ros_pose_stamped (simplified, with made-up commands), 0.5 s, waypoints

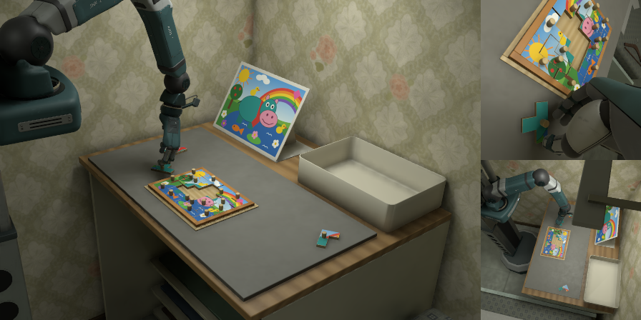R 441 186 68, -18 49 -85, -26 -86 -43, 27, tips 15 25 125, 21 68 125, 4 68 125. Camera -152 -1271 850, 46 77 -45, 86 -50 2
pose: {position: {x: 0.4410, y: 0.1865, z: 0.0680}, orientation: {x: -0.957, y: 0.108, z: 0.122, w: 0.240}}
gripper: {position: 0.0272}
thumb: {thumb_x: 0.0152, thumb_y: 0.0254, thumb_z: 0.1246}
index: {index_x: 0.0211, index_y: 0.0677, index_z: 0.1252}
middle: {middle_x: 0.0038, middle_y: 0.0676, middle_z: 0.1255}

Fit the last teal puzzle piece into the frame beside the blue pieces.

pose: {position: {x: 0.4389, y: 0.1879, z: 0.0683}, orientation: {x: -0.896, y: -0.322, z: 0.003, w: 0.305}}
gripper: {position: 0.0264}
index: {index_x: 0.0210, index_y: 0.0675, index_z: 0.1252}
middle: {middle_x: 0.0039, middle_y: 0.0679, middle_z: 0.1255}
